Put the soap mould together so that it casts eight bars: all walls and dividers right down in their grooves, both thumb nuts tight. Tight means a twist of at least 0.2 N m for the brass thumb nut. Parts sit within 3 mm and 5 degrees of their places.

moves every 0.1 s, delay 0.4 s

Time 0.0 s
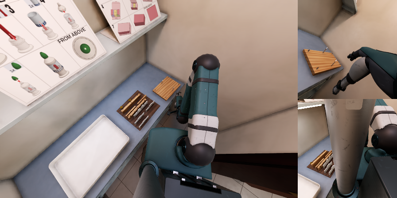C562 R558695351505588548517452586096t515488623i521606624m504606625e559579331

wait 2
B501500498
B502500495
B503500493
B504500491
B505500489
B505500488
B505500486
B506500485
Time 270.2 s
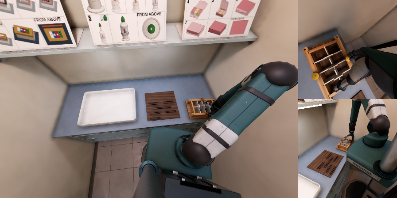C562 R624704338480578560538562432096t515492624i526611622m507605626e596564302

R497501498499487499500
R492502494498464497500
R491502490496448496500
R492501488496442496500
R494501487496442496500
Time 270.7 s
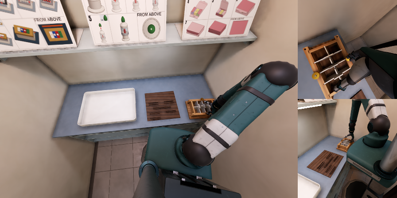C562 R624704339480577560538563432094t515492624i524601625m506602625e596564302

R496501486496441496500
R500501486495442496500
R504501486495442496500
R506501487496442496500
R508500488495441496500
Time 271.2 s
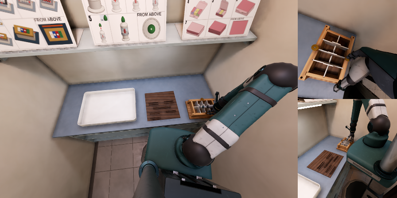C562 R619705332448583520582555485094t515492624i524601625m506601625e598563300

R511500491495441496500
R514500494496442496500
R514499497496442496500
R515499499495442496500
R514499502495441496500
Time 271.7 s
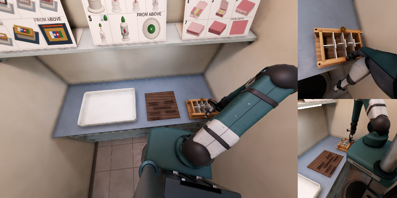C562 R622705322467586460556552564094t515492624i524601625m506601625e599564299

R513499506495441496500
R512498509496442496500
R510498511496442496500
R507502509497454497500
R504509504498478498500
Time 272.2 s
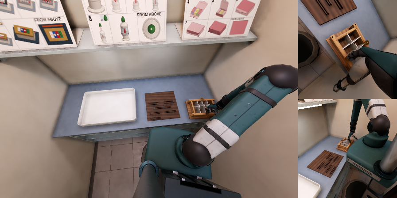C562 R632705321529582450475557578094t515492624i524601625m506601625e599565301

R500511498501507501500
R496509492503536502500
R494508488504553503500i500506498
R492508488505559504500i500510497
R490507489505560504500i500512497
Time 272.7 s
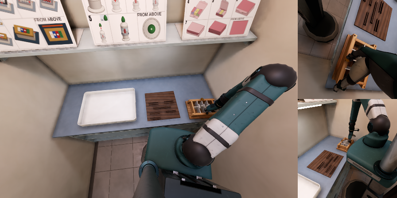C562 R637705326563577485430564531094t515492624i524601625m506601625e599567303

R488507491504559504500i500514497
R487507494504559505500i500515497m501503501
R487507497504560505500i501516496m502503501
R487507501504560505500i502516495
R487507505504559506500i502516494
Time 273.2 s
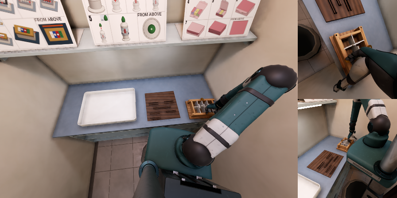C562 R631707322527582450477556579089t515492624i523593627m506599625e600567302

R489507508504559506500i503513495
R491506510503559507500i503513495m502503500
R493505512503559507500i504512495m501504500
R496505514503560507500m501505500
R499505515503560507500i503509495
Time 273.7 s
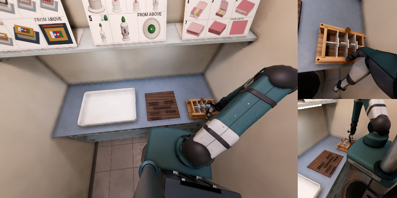C562 R622707324467587463559549564093t515492624i522600626m506600625e600566301

R502505515503560507500i502509495m499505500
R505505514503559507500i501509495
R507505513504560506500i501509495m498506501
R505502511503547505500i501510494m498507501
R501496507501524503500i501510494
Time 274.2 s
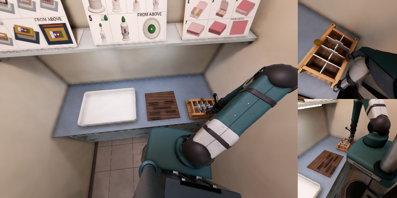C562 R620707331448584517584553492094t515492624i524604625m508599625e599565301

R496495502499494501500i501510494
R490498497497466498500i499498500
R489500492496449496500i498492504m499500499
R491501489496443496500i498490505m500496499
R494501487495441496500
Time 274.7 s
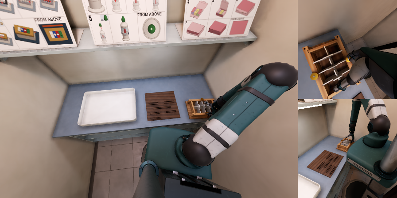C562 R625705338480577560540563433096t515492624i525608622m507602626e597564302

R497501486495441496500m501497500
R500501486496442495500
R503501486496442495500
R506501487495441496500
R509500489495441496500
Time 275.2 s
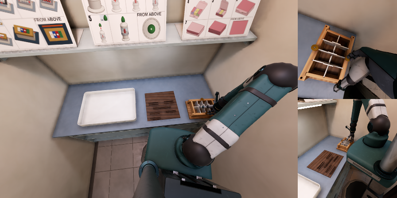C562 R619705332448583520582555485095t515492624i524602625m506603625e598564300

R511500491495442496500
R513500493495442496500
R514499496495441496500
R515499500495442496500
R514499503495442496500
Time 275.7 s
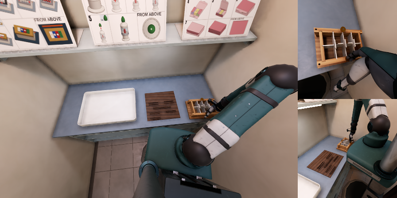C562 R622705323468586460557551565094t515492624i524601625m507601625e599564299

R513499505495442496500
R512498508496441496500
R510498511496442496500
R507502510497455497500
R504509505498478499500
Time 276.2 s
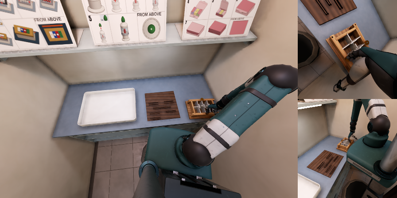C562 R632705321529582450475557578094t515492624i524601625m507601625e599565301

R500511498500507500500
R496509491503535502500i500502500
R494508488504553503500i500506499
R492507488505559504500i501509498
R490507489505560504500i501512497
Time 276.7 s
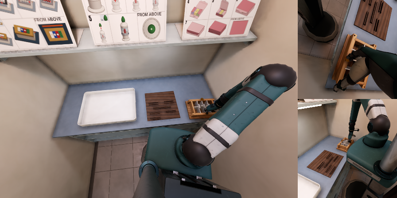C562 R637705327563577485429564531093t515492624i524599626m507601625e599567303

R487507491504560504500i502514496m500503500
R486507494504559505500i502516496
R486507497504559505500i503516496m501503500
R486507501504559505500i503517496m501503501
R486507505504559506500i503516495
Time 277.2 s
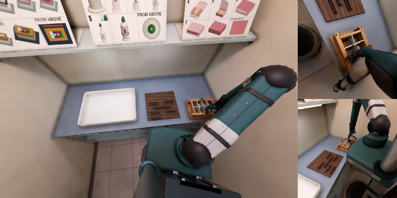C562 R631707322527582450477556579089t515492624i523592627m506599625e600567302

R488507508504559506500i504515495m501503500
R491506511503559507500i504514495m501503500
R494506513503559507500
R496506515503559507500i504511496
R499505516503559507500m500504501
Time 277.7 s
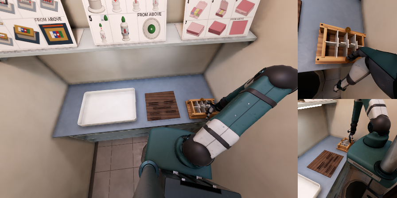C562 R623707323472587459553550569093t515492624i522599626m506601625e600566301

R502505515503560507500i503510497m500505501
R505505515503560507500i502509497
R507505514504560507500
R505502511503547505500m499507500
R501497507501523503500i501510497
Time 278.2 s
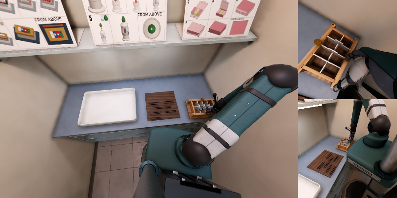C562 R620707332450583523583554484094t515492624i525603625m507599625e599565301

R499494504500507501500i500508497m499507500
R498496502i499499500
Ri498492503m500498500
Ri499494502m500495500
R500500501
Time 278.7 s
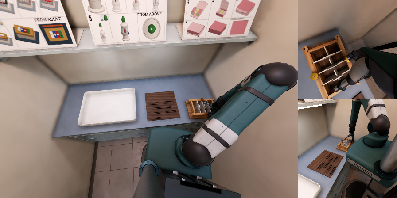C562 R625705338479577560541562433096t515492624i526605624m507601626e597565302

Ri500499500
R499500500500496500500
R495501497498476498500i500503499
R491502493496454497500
R491502489496444496500
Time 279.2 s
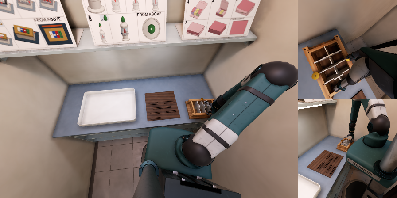C562 R624704339480577560538563432093t515492624i524600626m506602626e596564302

R493502487496442495500
R495501486496441496500
R498501485495441496500
R502501485495442496500
R505501486495442496500
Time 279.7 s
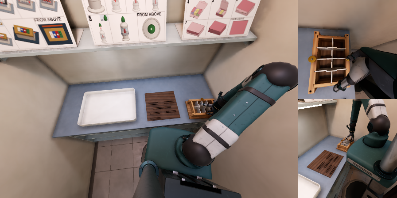C562 R620705335455581538572558461093t515492624i524598627m506602626e597564301

R508500488495441496500
R510500490495442496500
R512500492496442496500
R513499494496442496500
R514499498495441496500
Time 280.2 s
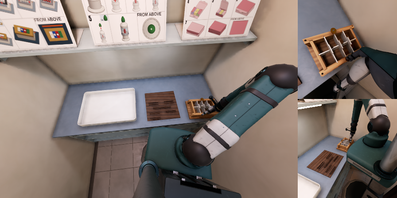C562 R620706325455586475573552544093t515492624i524598627m506602626e599564300

R515499502495441496500
R514499505495442496500
R513498507496442496500
R511498509496442496500
R509500510496446496500
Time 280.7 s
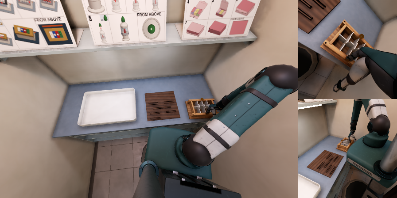C562 R629705320510583446500555584093t515492624i524598627m506602626e600565300

R505506507497466498500
R502511502499491499500
R497509495502522501500
R495508490504546503500i500506498
R493508488504557504500i500510496
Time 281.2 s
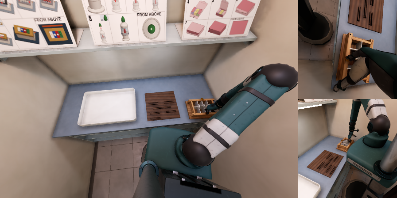C562 R637704325560577480433563539093t515492624i524598627m506602626e599566302

R490507489504559504500i500513495
R488507491505560504500i501514495m501504500
R487507493505560504500i501516494m501505499
R486507496504560505500i502518493
R486507500504559505500i502519491m502506499
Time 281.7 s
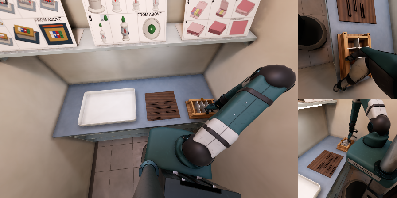C562 R634707323544580459454559566088t515492624i523591628m506598625e600568303

R487507503504559505500i503521490
R488506506504559506500
R490505509503559507500i502511496
R492505512503559507500i502508498m501504501
R494505513503559507500i500496504
